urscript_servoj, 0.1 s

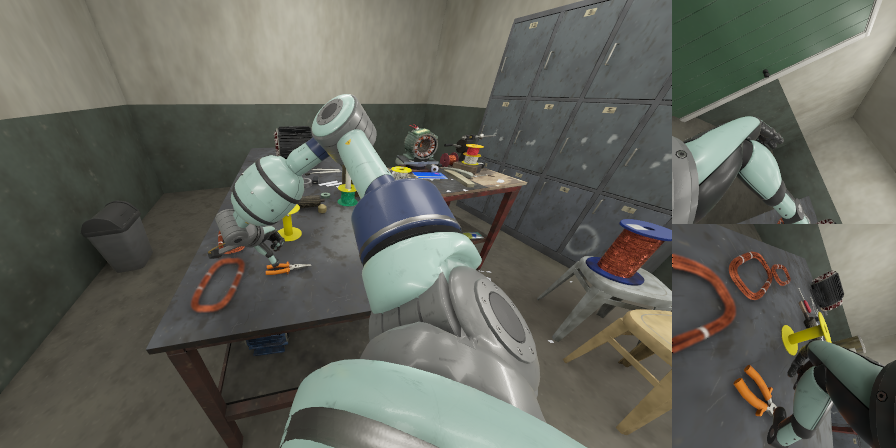R joints -53 132 22 104 -110 79 -83, 481 -492 58, -38 -29 -88, 60 -80 0, 31, tips 16 15 107, 16 78 108, 6 43 74, -10 40 66. L joints 12 15 -13 146 22 -56 107, 469 66 294, 37 -91 17, -93 -36 10, 96, tips 15 12 123, 21 -106 124, 4 -106 125, -13 -107 122. Torso joints 291. Camera 87 -81 500, 38 -77 -51, -90 -44 1
servoj([-0.9321, 2.3087, 0.3922, 1.8162, -1.9241, 1.3747, -1.4531]) # right
rq_move(174) # right
set_thumb([0.016, 0.015, 0.107]) # right
set_index([0.016, 0.078, 0.108]) # right
set_middle([0.006, 0.043, 0.074]) # right
set_ring([-0.010, 0.040, 0.066]) # right
servoj([0.2175, 0.2574, -0.2291, 2.5422, 0.3899, -0.9743, 1.8676]) # left
rq_move(0) # left
set_thumb([0.015, 0.012, 0.123]) # left
set_index([0.021, -0.106, 0.124]) # left
set_middle([0.004, -0.106, 0.125]) # left
set_ring([-0.013, -0.107, 0.122]) # left
set_torso([0.291])

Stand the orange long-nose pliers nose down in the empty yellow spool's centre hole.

servoj([-1.0274, 2.3627, 0.3929, 1.7602, -1.9230, 1.3682, -1.4402]) # right
rq_move(173) # right
set_middle([0.006, 0.044, 0.074]) # right
servoj([0.2170, 0.2575, -0.2287, 2.5412, 0.3906, -0.9723, 1.8672]) # left
